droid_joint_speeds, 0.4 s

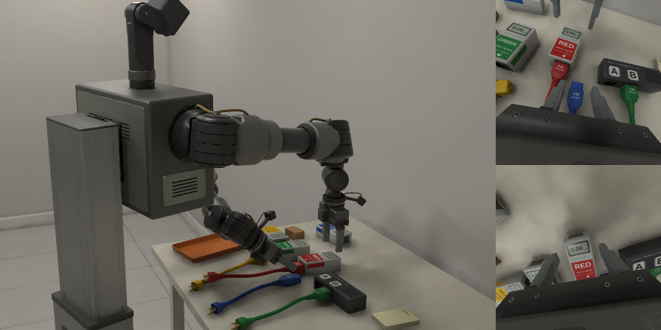R joints 83 4 -112 53 -68 7 -17, 619 -124 86, 0 -1 -100, -36 -93 1, 76. L joints 52 -3 -115 97 26 -87 -101, 438 -116 68, 74 -20 -64, -26 -97 0, 47. Torso joints 846. Base. Camera -711 -1294 809, 62 74 -26, 76 -65 0

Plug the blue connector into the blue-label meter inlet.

[0.00, 0.00, 0.00, 0.01, 0.00, 0.00, 0.00, 0.31, -0.12, -0.04, -0.11, -0.28, 0.10, 0.19, 0.01, 0.57, -0.002, 0.000, 0.000, 0.000]
